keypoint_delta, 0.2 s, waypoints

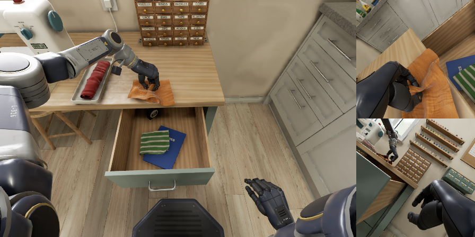R 241 575 120, -25 67 70, -22 -75 63, 6, tips 16 32 124, 16 61 125, 6 43 75, -10 40 66, -21 39 59. L -120 505 515, 1 100 0, -100 1 -3, 0, tips 16 -37 121, 17 -59 122, 7 -44 69, -10 -40 61, -21 -39 55. Base. Head 0 55. Camera 745, 0 82 57, 100 0 0

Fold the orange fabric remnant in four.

R500500500501504498499497503t500500500i500500500m500500500r500500500l500500500 L500502500480501500521501501t498515503i498487503m499499504r500500504l500500501
